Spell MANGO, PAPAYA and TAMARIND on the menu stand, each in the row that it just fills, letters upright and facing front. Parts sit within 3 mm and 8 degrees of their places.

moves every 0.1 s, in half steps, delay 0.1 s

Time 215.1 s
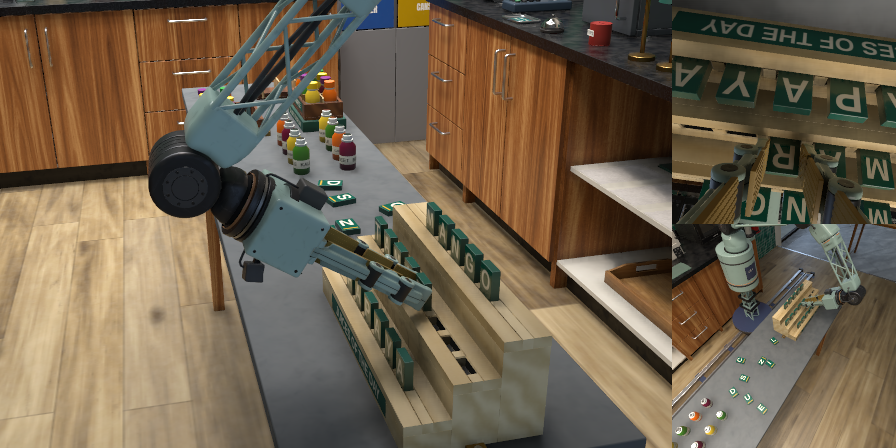C523 R523630500581556520476500597034e542504495

R500500500500500500510
R500500500500500500505
hold
hold
hold
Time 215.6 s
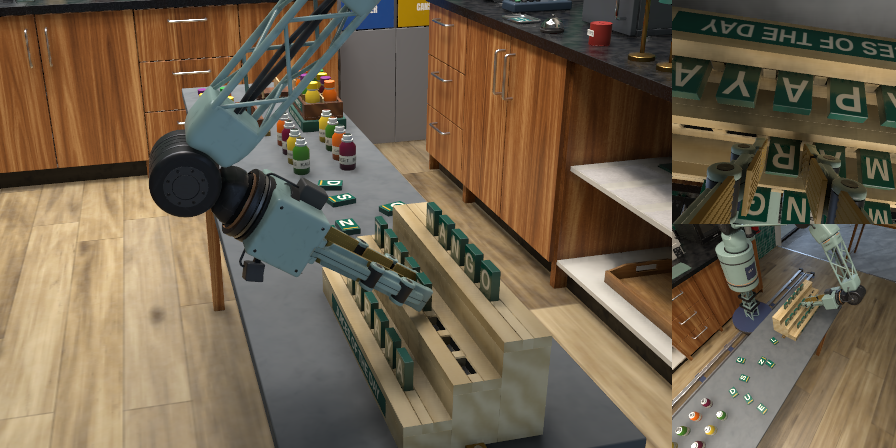C523 R523630500581556520476500597040e542504495

R494498498
R484496495
R465484497500500503500
R450472500504500505500
R451472526508496516500
R464482555512494527500
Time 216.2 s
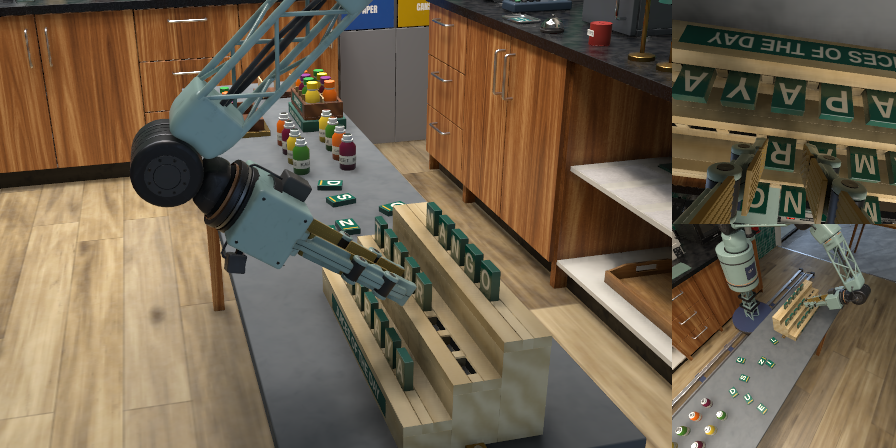C523 R516627500579557520477498597040e541506495

R474486575513492532500
R473492580514490535500
R473496580513486537500
R475496581511486538500
R473500582511486538500
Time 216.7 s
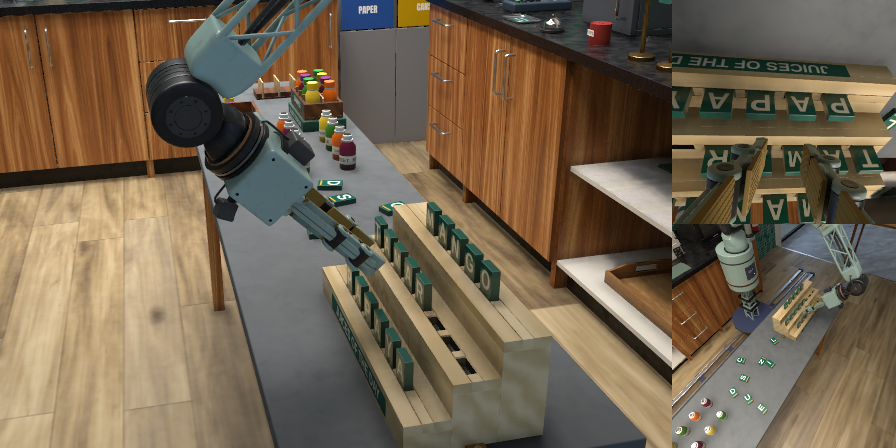C523 R508624518560573532473481594040e548486500

R473502587509484539500
R473504587504484538500
R473508590501484538500
R474514592500486537500
R476516592497486538500
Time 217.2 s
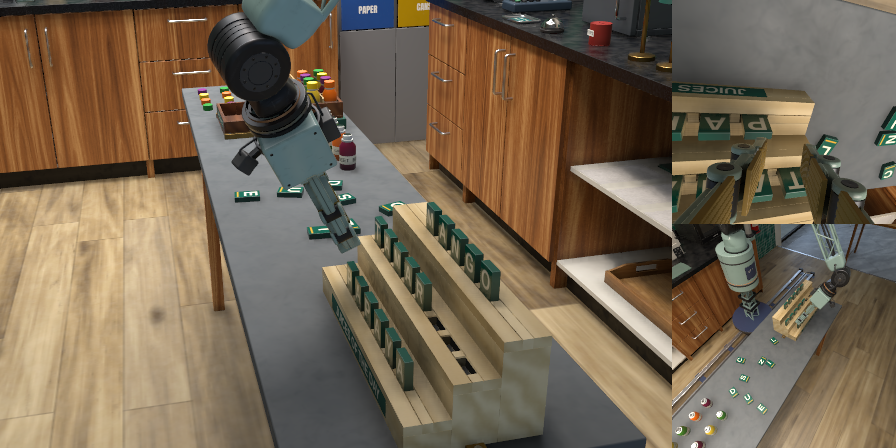C523 R500626544525587542471465589040e558463513

R479518592493488537500
R481520593490488537500
R485524594485490536500
R489524592482492534500
R493526590481494533500
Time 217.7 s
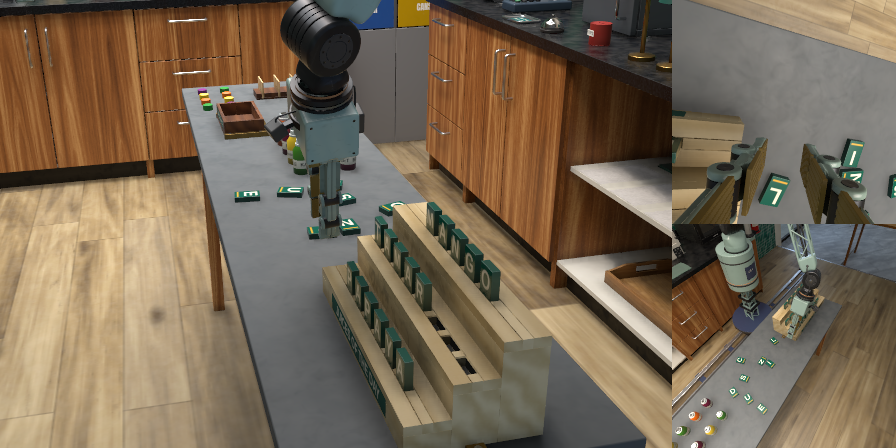C523 R494631567496593536474464590040e564455529

R496528589478496533500
R501528588475496531500
R504526588473498530500
R507526585473500530500
R509526584471500528500
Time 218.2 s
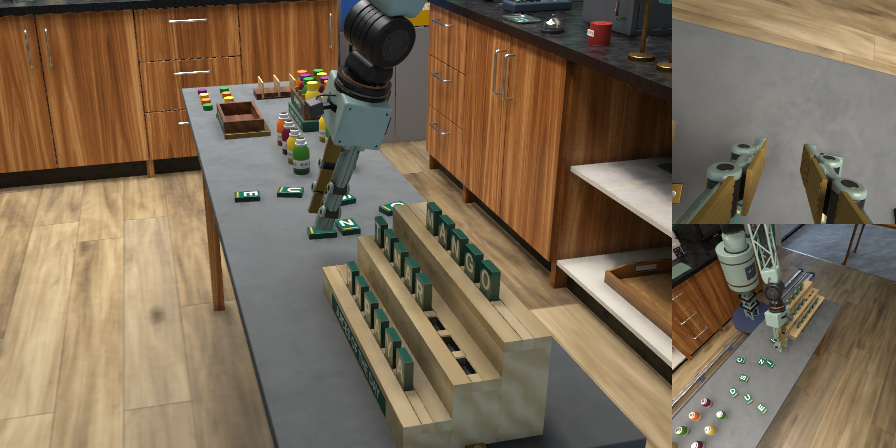C523 R493639593467593514480478596040e573456565

R509524582472500527500
R512524574474500525500
R512518561477500520500
R511514548482500517500
R507510530489500512500
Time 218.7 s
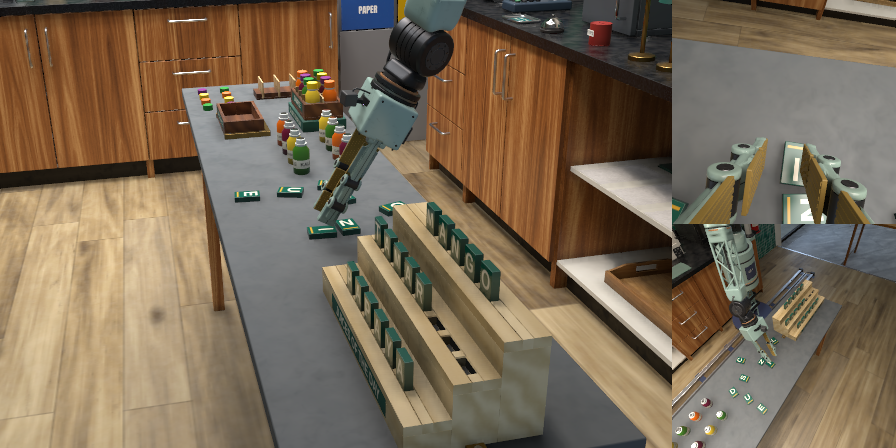C523 R496645611449586496483495599040e579464589

R502506517
R501502506498500503500
hold
hold
R500500500
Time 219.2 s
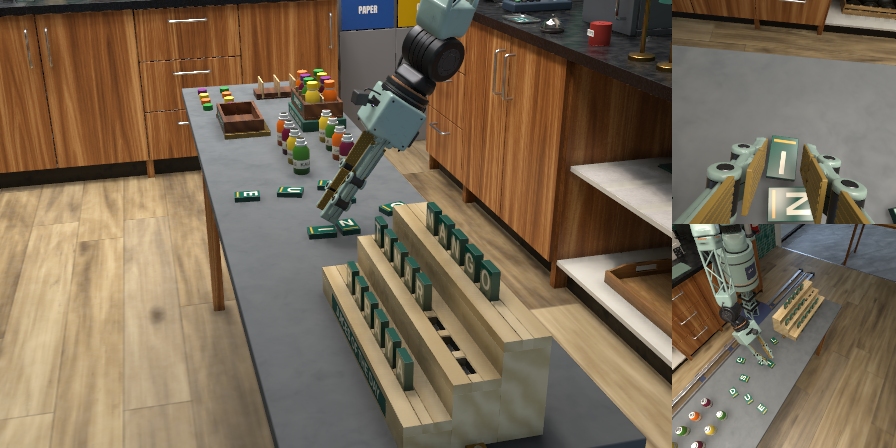C523 R497646616445583491483500599040e582468597

R500500500500500500510
R500504500
R498510499
R500518500
R500526500
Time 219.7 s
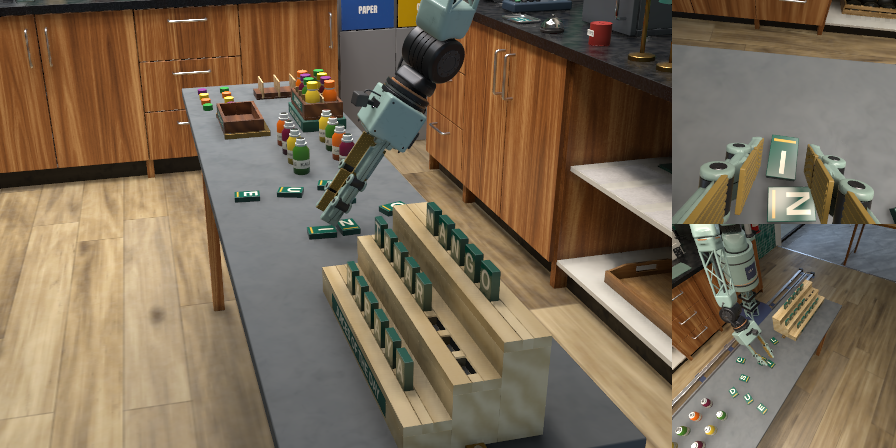C523 R497648615445583490483500599050e581469597

R500526500
R499522502
R500516500
R500510500
hold
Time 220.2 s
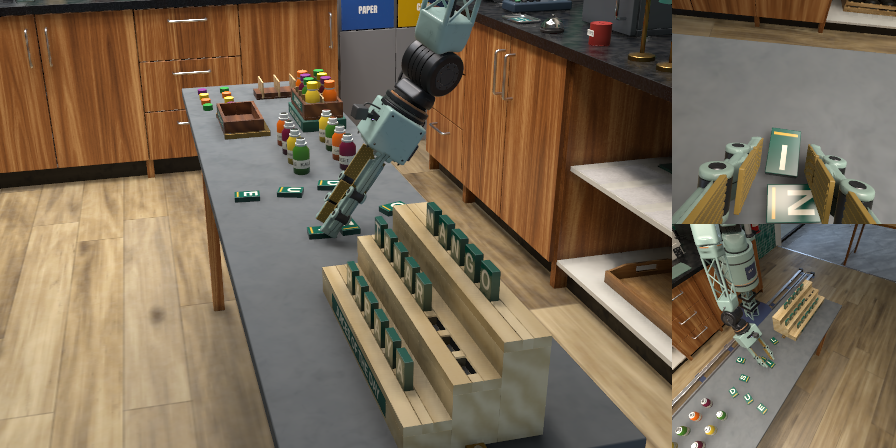C523 R497654616445583490483500599050e579474599

hold
R500500500501502498460
R500500500501502498460
R501500498500500500460
R500500500500500500463
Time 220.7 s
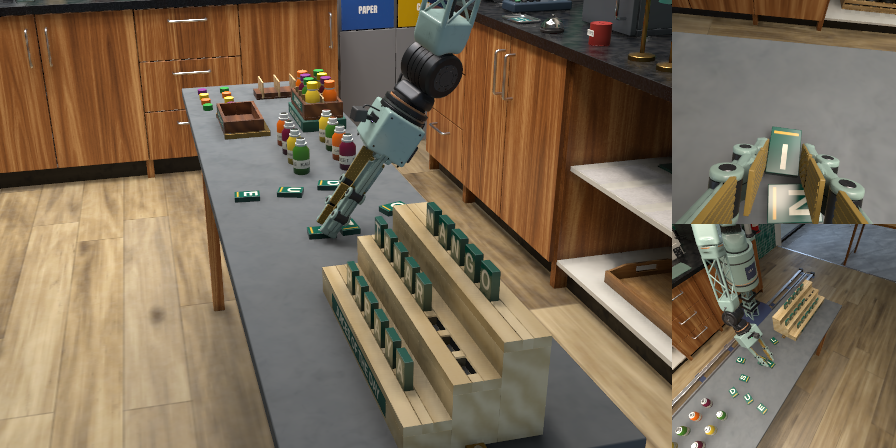C523 R497654615445583491484500599035e579474598

hold
hold
hold
R500494500
R501482498
R500462487502500497500
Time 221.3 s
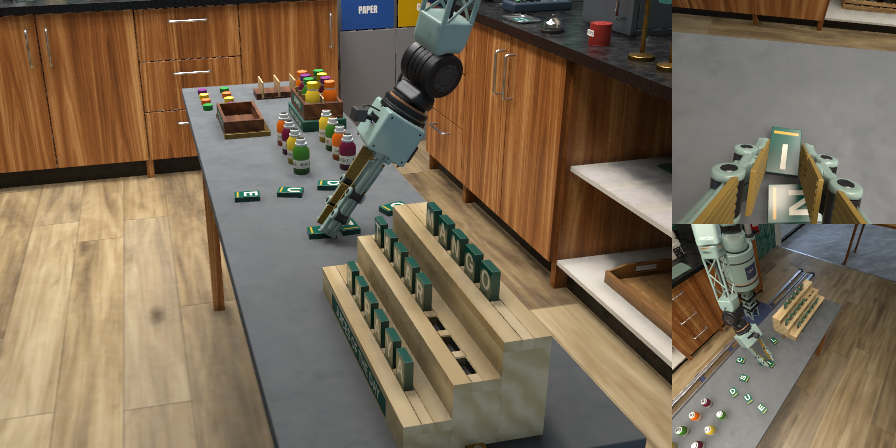C523 R496653615445583491484500599034e579473598

R498448473508500493500
R495448446516498485500
R493458422521498478500
R491466408525500474500
R493470405528500473500
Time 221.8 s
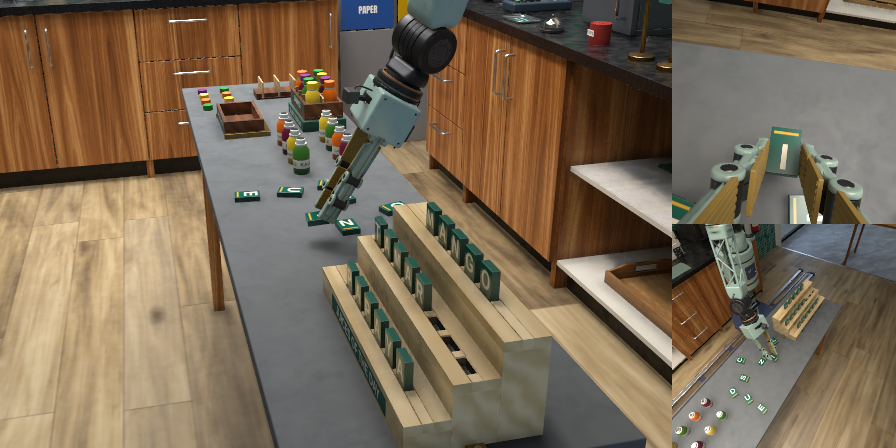C523 R495641602454589501482490598034e577457575

R496472405528500473500
R502474404525500474500
R506470402525500474500
R507468403522500474500
R512470400520502473500
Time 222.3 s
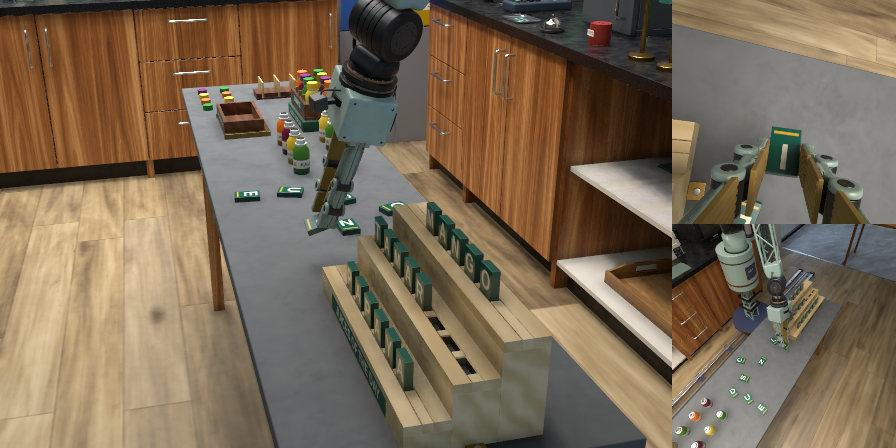C523 R495633580473594520478474594034e572450548

R510468403519502472500
R513468402517504470500
R517470403514506471500
R520470403512506471500
R521472401510508470500
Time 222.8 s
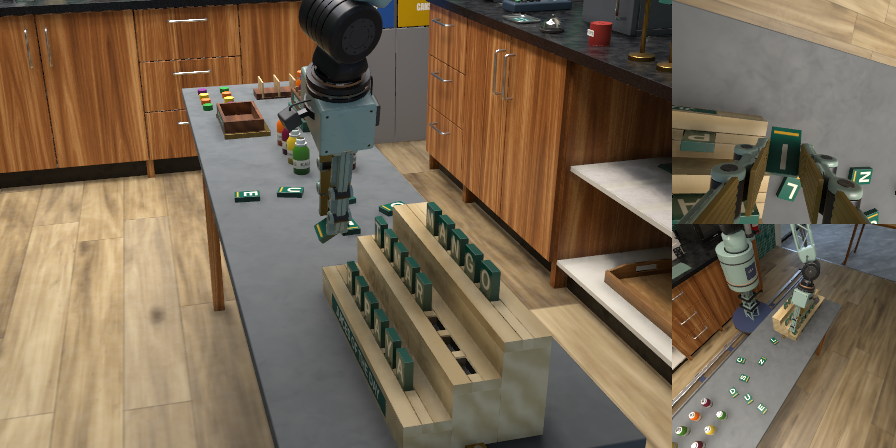C523 R500624551500593537473464589034e568450516

R524476404507510468500
R526480405505512466500
R526484408502512467500
R528488409499512464500
R532492414495514464500
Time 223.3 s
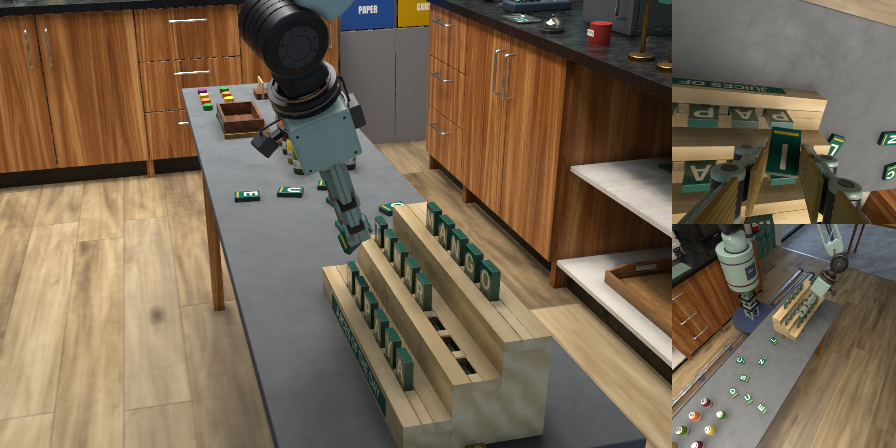C523 R507618525529586541471467590034e562460498

R531494418495514464500
R531498421492512464500
R532502424490512463500
R534506428490512463500
R534508431487512463500
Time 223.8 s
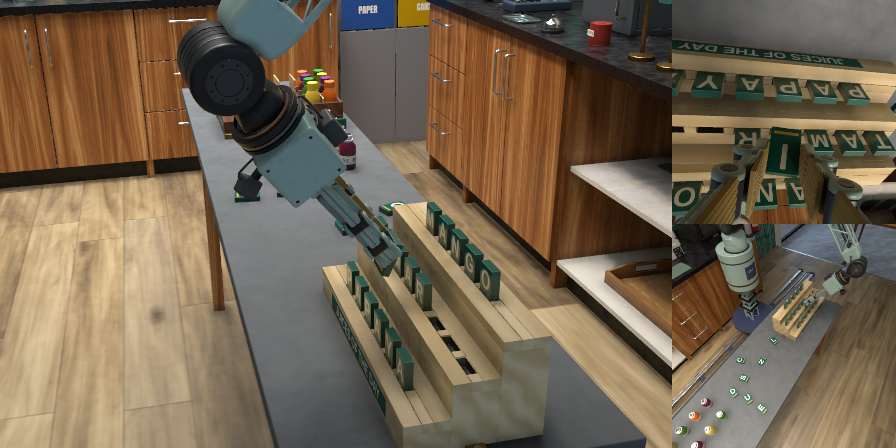C523 R516616503559575532472482594034e553477490

R534512438488510466500
R535518446489510467500
R533526459490508473500
R527532478492506481500
R519526492496504489500
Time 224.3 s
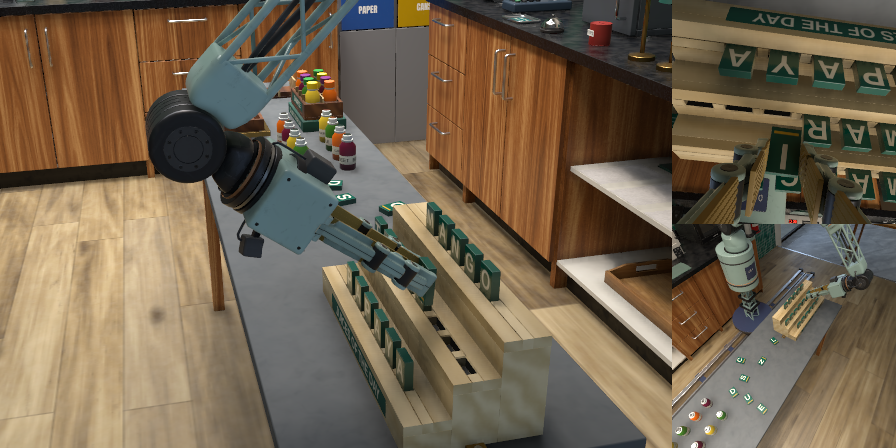C523 R525621488578558521475498597034e546495486

R508518499
R503510502
hold
hold
hold
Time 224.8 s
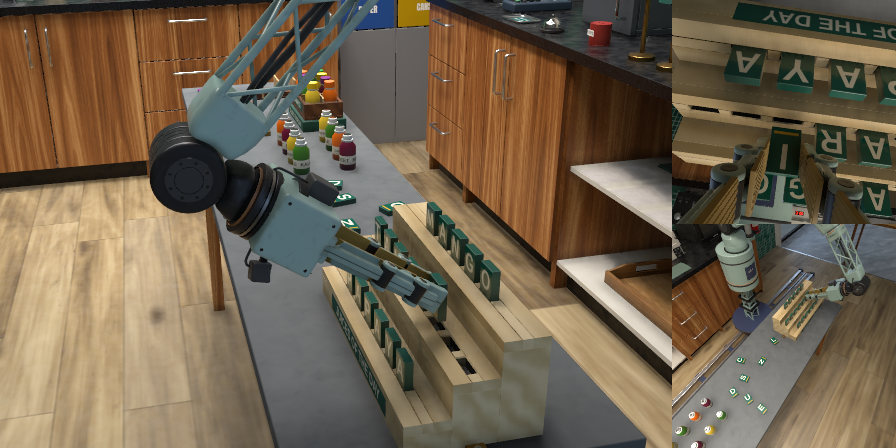C523 R527624487581556519476500597034e545498487

R500502500
R500506500
R500510500
R498512499
R498510499
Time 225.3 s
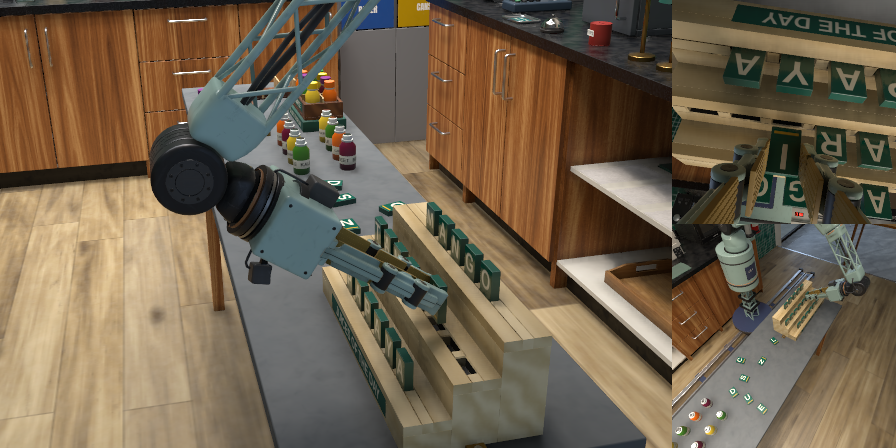C523 R527626487580556520476500597034e545499487

R500510500
R502510501
R500510500
R500510500
R500512500
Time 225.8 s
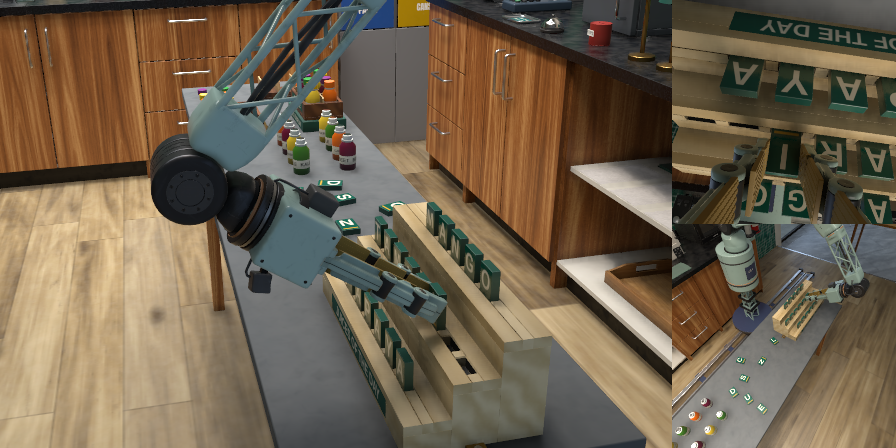C523 R527628487580556520476500597034e544501487

R500512500
R500510500
R500508500
hold
hold
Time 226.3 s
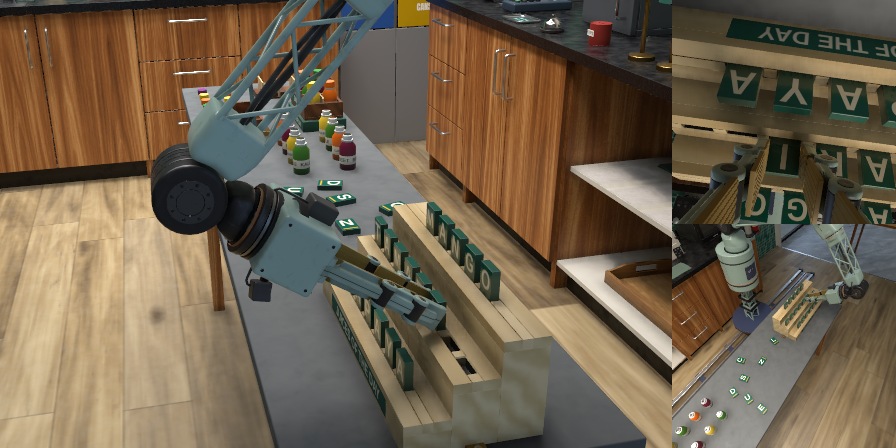C523 R527630487581556520476500597034e544503486

R500500500
hold
R500500500500500500500
hold
R500500500500500500510
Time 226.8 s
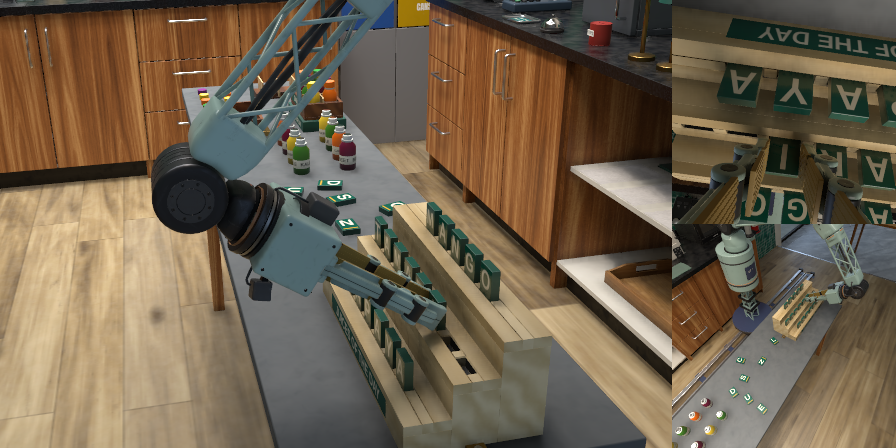C523 R527630487581556520476500597034e544503486

R500500500500500500505
hold
hold
hold
hold
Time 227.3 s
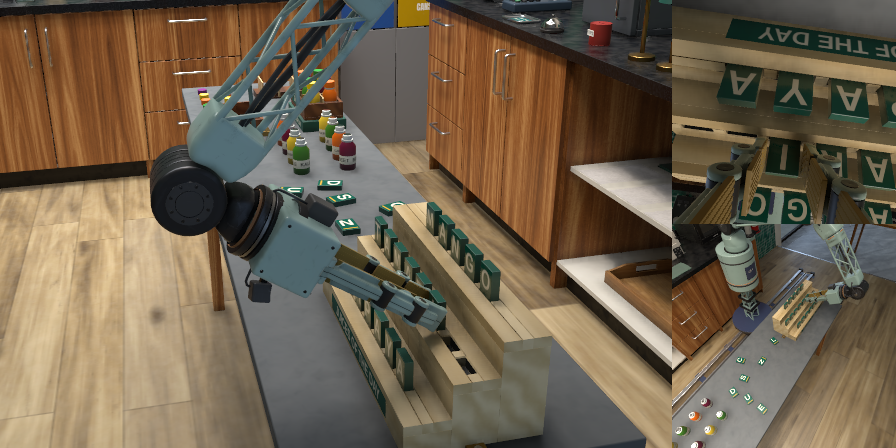C523 R527630487581555520476500597040e543503486

R497500500
R491498498
R480494497499500502500
R461480496
R449472505493500502500
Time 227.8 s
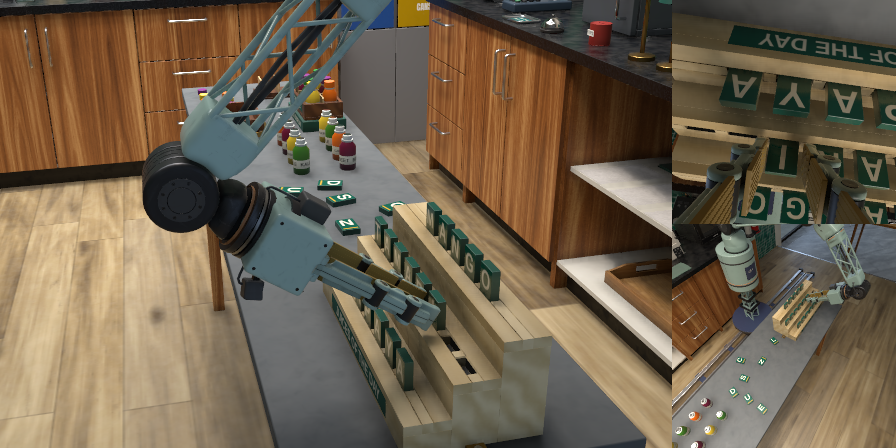C523 R523629487580556519476500597040e543504486

R451476533480498503500
R459484562469496502500
R465490574465496504500
R468494573464496505500
R472494574464494508500
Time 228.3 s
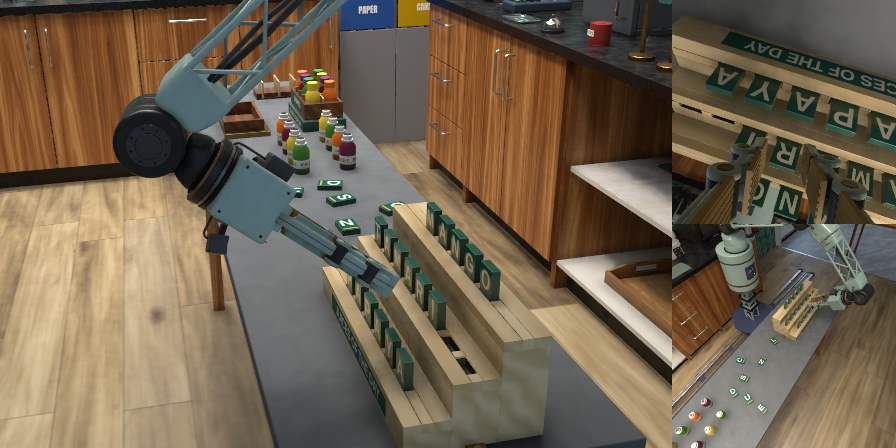C523 R510624501578562506473525593040e541504503

R474498575467494511500
R475498576469492512500
R475500576469490512500
R478504576468490513500
R481506578469490515500
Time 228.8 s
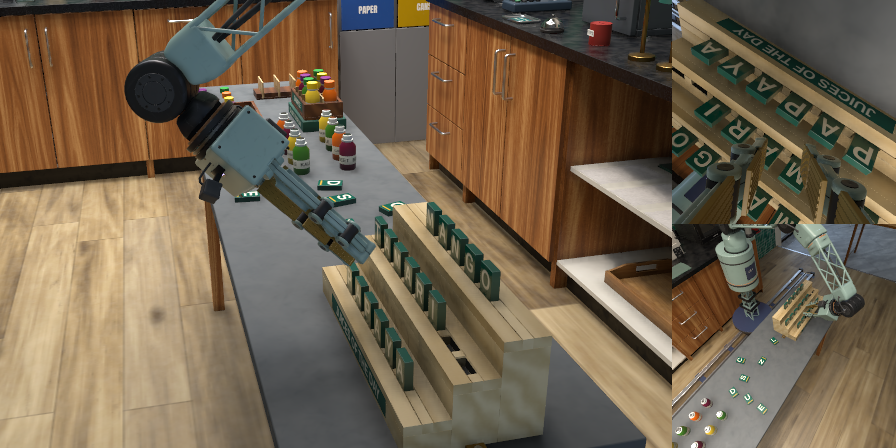C523 R504624520573568492464548580040e541501520

R483504580471490516500
R484506578471488516500
R487508580472488517500
R489512579471488518500
R491512578473488520500
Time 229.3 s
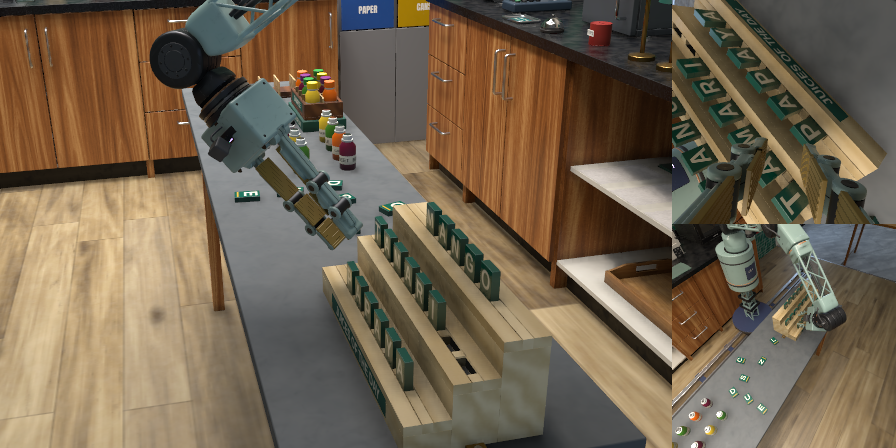C523 R499626544563574477447563556040e544501544

R492512581474486521500
R493512580476486522500
R493514580476486522500
R497516580479486522500
R497518580478484523500
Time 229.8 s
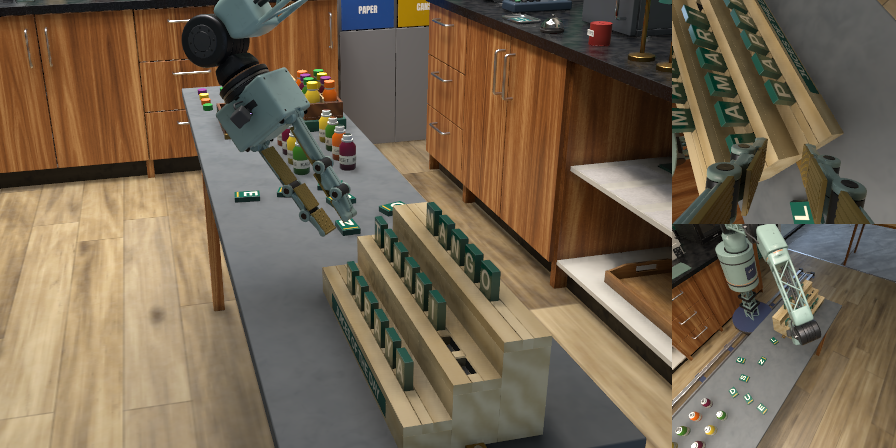C523 R497629564553578467430563535040e548501560

R499516579479484524500
R500518580481484526500
R501518578482484527500
R503520580484484525500
R504520578485482526500
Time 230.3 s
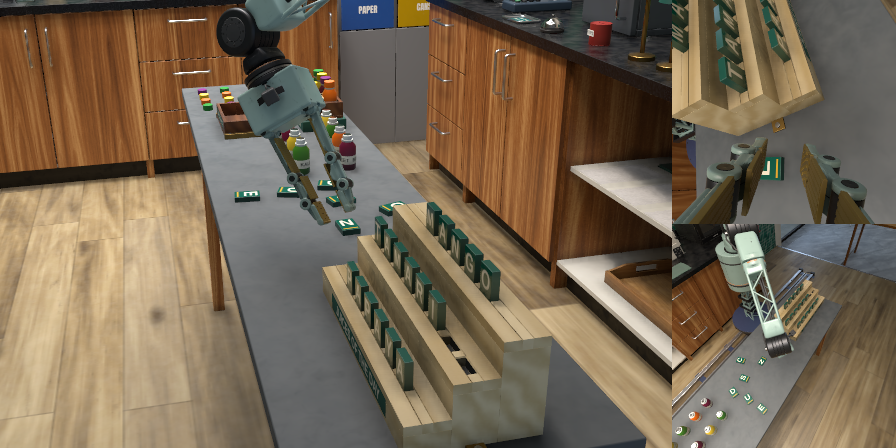C523 R498635588540581457413548508040e555505581

R505522576485482526500
R509522574487482528500
R510524577488482529500
R511522576488482529500
R512522574491482528500
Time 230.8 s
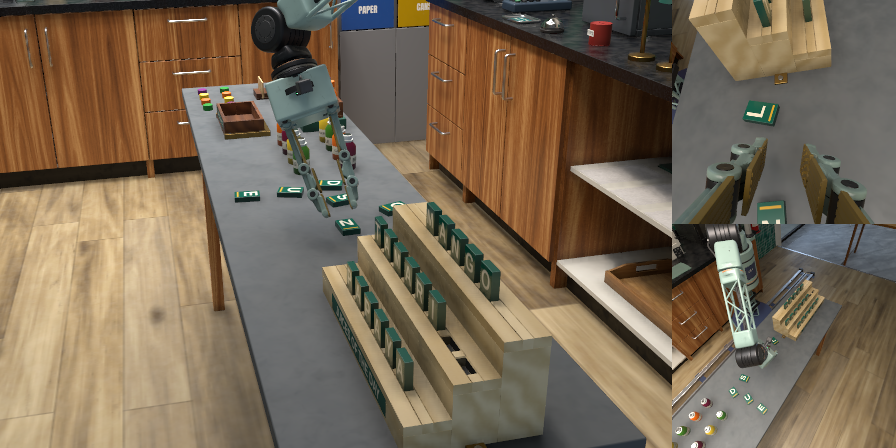C523 R500640607528583452404526489040e561507594

R510522570492482527500
R511518563494484525500
R507520550497488520500
R508514536498492516500
R504508521500494510500
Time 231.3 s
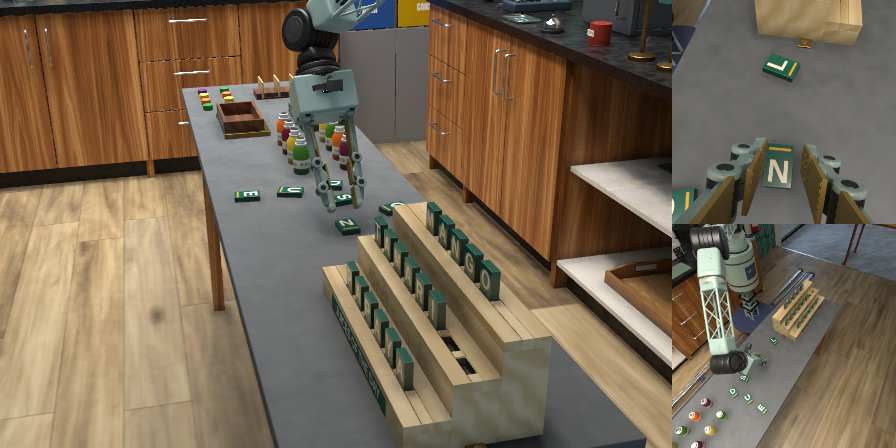C523 R502646624516584449404502472040e569511608

R503504512
R499500504502498501500
hold
hold
R501506498500502500510
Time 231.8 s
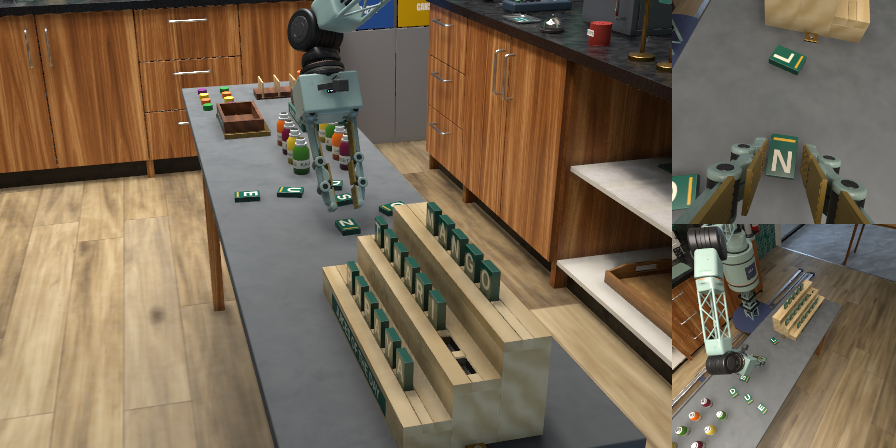C523 R503646625516585449404500471040e570511609

R500510500
R502520501500500500500
R500526500
R500526500
R500522500
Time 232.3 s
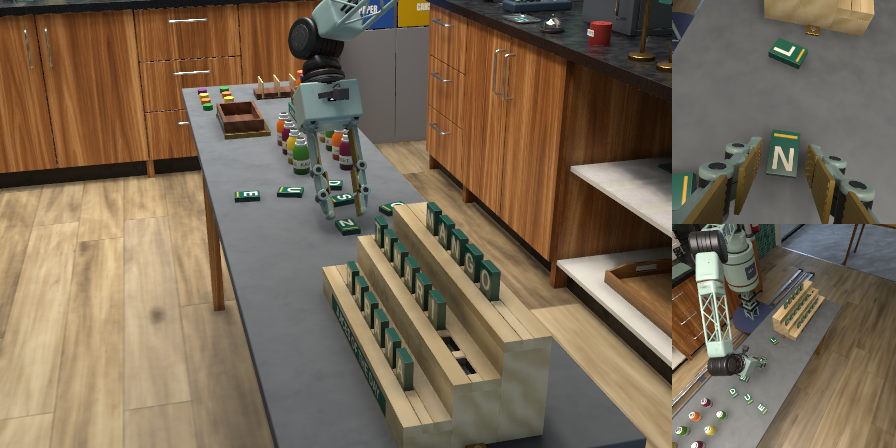C523 R503651626515585449404500471050e569515610

R500516500
R500510500
hold
hold
hold
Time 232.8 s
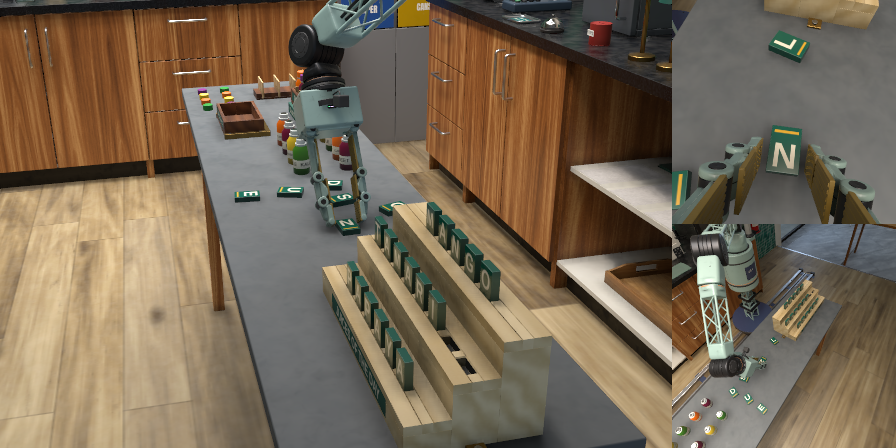C523 R503654626515585449404500471050e569517610

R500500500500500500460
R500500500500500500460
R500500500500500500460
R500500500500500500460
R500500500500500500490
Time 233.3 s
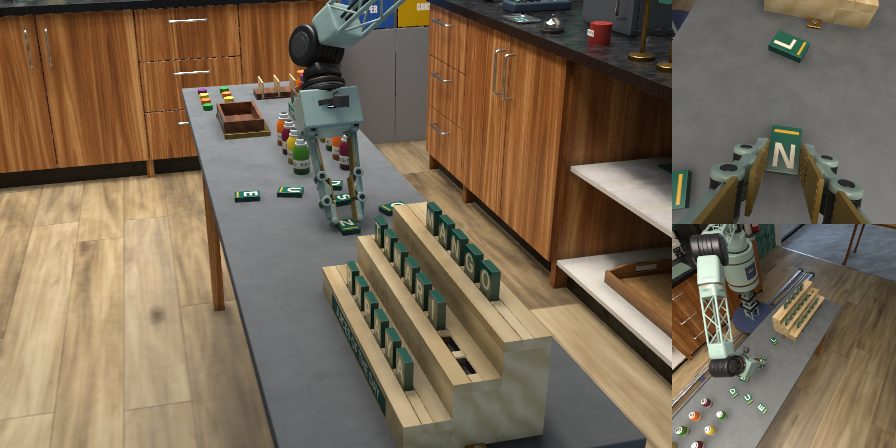C523 R503654626515585449404500471035e569517610

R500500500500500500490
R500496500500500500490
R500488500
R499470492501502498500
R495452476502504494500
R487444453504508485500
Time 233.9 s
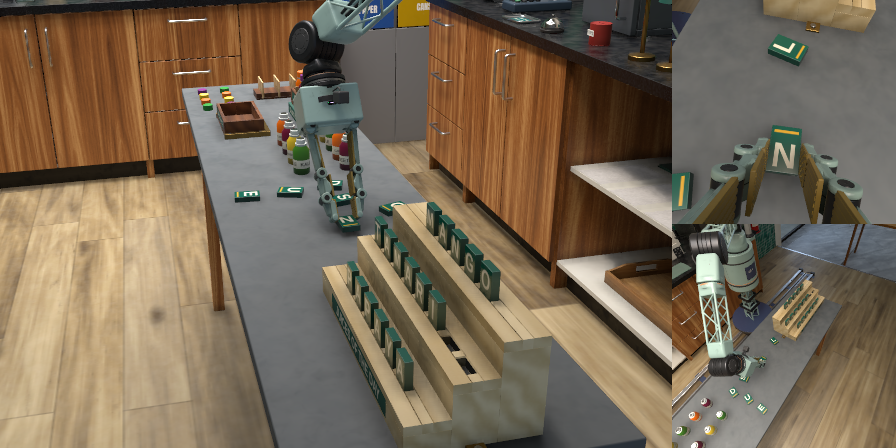C523 R503651625515585449404500472034e569514609

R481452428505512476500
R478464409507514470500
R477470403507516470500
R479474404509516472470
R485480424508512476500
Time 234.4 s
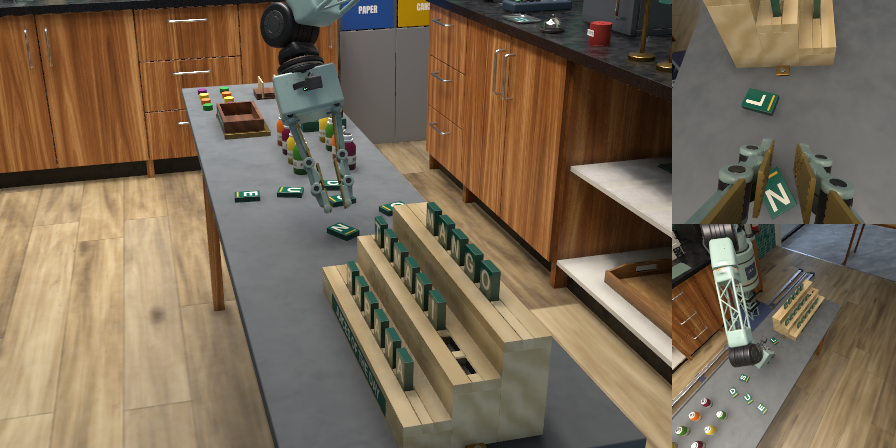C523 R497638603527584453404523487025e560504591

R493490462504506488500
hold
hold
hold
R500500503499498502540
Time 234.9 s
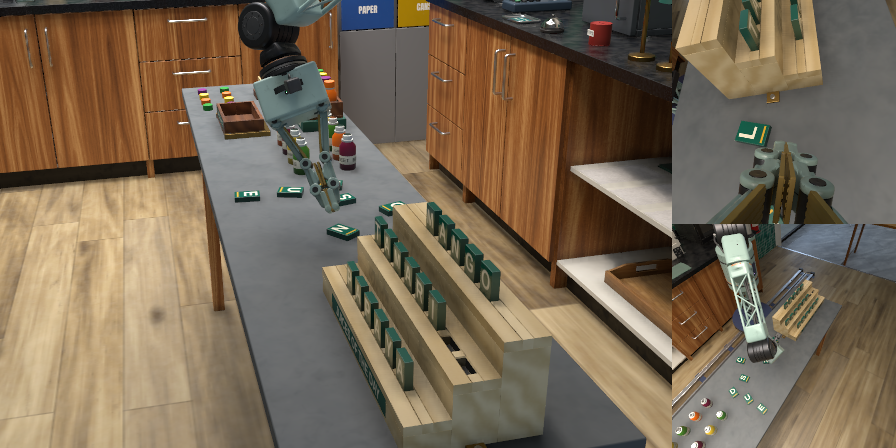C523 R496636596532583455405531492000e558504587

R501502506500494503540
R502506511498488506540
R501510518497480508540
R504512525496474509539
R504514528494472511500
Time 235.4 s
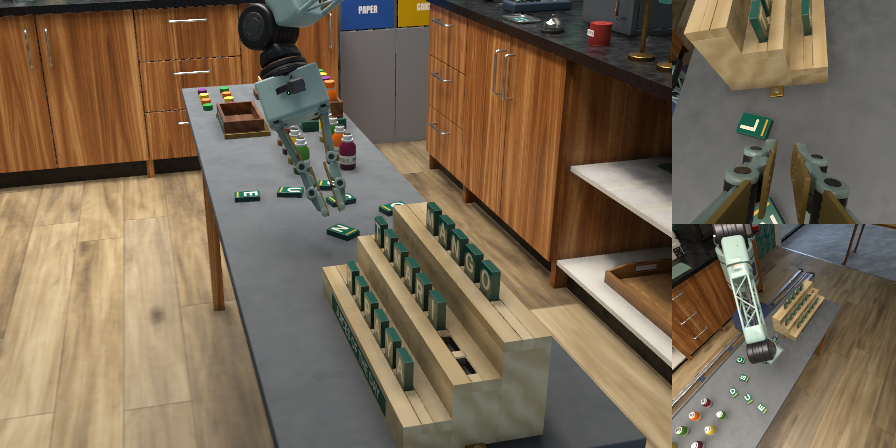C523 R496638599533584457406526480032e558506588

R505514531493470512500
R505514531493468512500
R503514530496468512500
R505516531496468512500
R505516531494468511500
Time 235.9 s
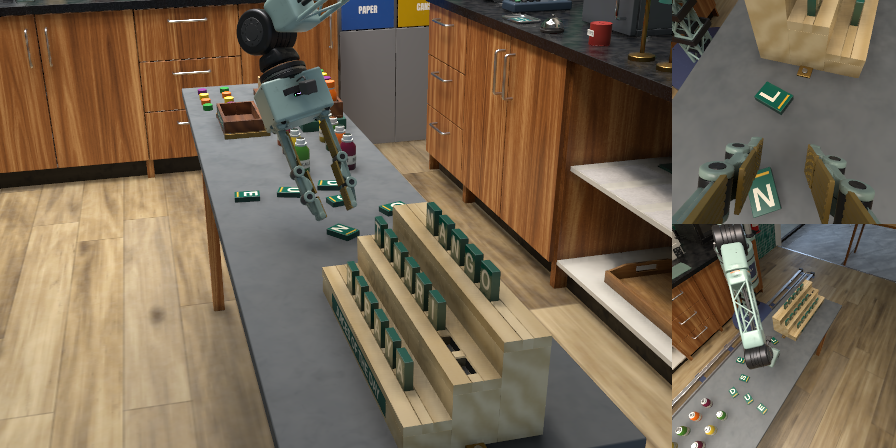C523 R497641607535585461414514452049e558512591

R505516531494470511500
R504512528494472511500
R505510526496472509500
R503510522495476506500
R501510516496482505500
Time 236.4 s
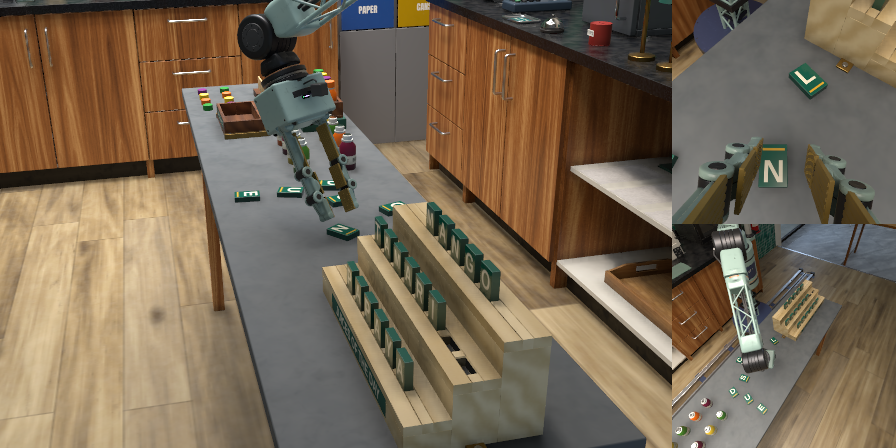C523 R499645614537586465428503431049e558516593

R502506511499490502500
R501502506502494501500
R499500502502498501500
hold
R500500500
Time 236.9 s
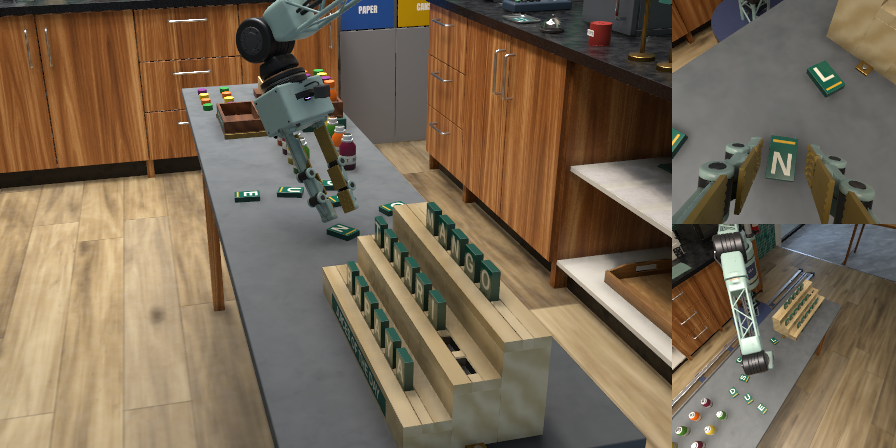C523 R499646617538587467435500424049e558518593

hold
hold
R500504500
R500510500
R502520501
R502526501
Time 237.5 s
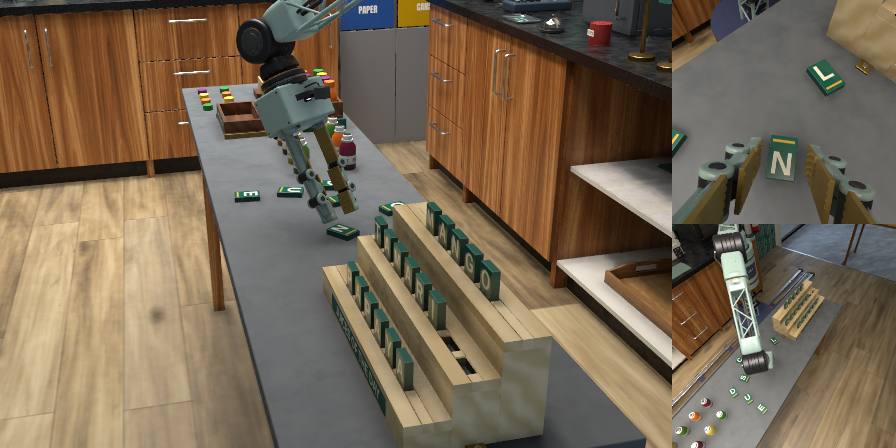C523 R499648617538587468435500424049e558519593

R500526500
R500524500
R500516500
R500508500
R500502500
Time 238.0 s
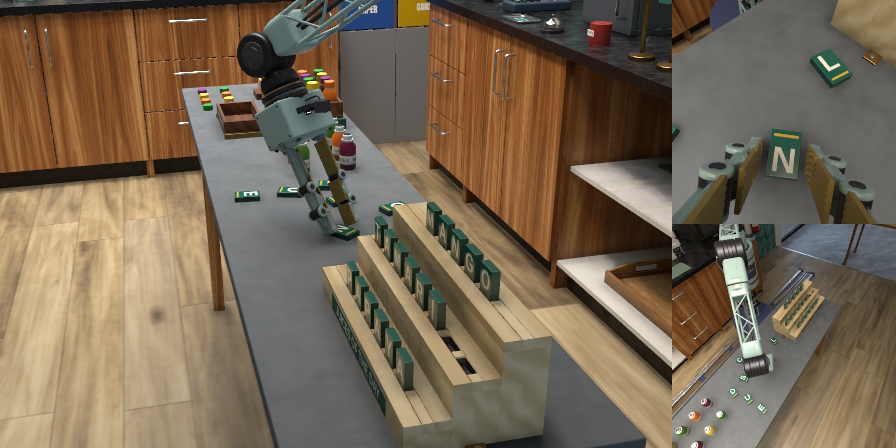C523 R499653617538586467435500424049e557523594

hold
hold
hold
R499500502500500500460
R500500500500500500460
R500500500500500500460
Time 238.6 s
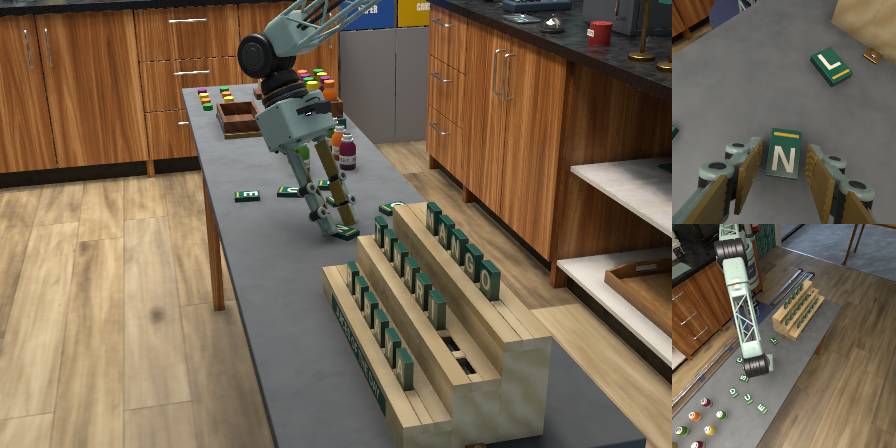C523 R499654617538587468435500424049e557523594

R500500500500500500460
R500500500500500500464
R500500500
R500498500
R500496500
